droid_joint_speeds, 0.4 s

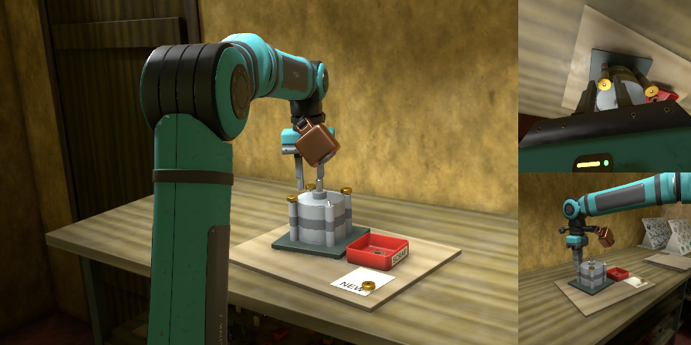R joints -14 12 88 0 79 171, 761 180 124, 0 0 -100, 40 -92 0, 31. Camera -375 -445 509, 80 54 -26, 54 -84 -7

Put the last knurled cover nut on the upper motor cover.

[0.03, -0.08, -0.06, 0.00, 0.14, -0.44, 0.72]
